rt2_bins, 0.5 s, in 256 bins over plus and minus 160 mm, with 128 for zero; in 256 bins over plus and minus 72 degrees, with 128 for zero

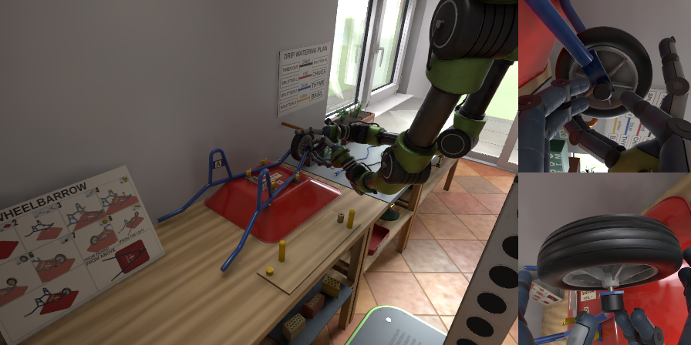R 629 -94 182, 75 48 -45, -4 -65 -76, 126, tips 0 -85 139, 12 84 140, -12 84 141. L 578 -90 177, 100 -5 -4, 4 0 100, 32, tips 0 25 145, 12 -24 146, -12 -24 147. Base. Camera -59 967 730, 58 -66 -48, -75 -66 1

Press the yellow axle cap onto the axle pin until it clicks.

0 119 123 133 128 128 128 0 128 128 128 128 128 128 128 128 128 86 138 133 121 127 128 189 128 128 128 128 128 128 128 128 128 128 128 128
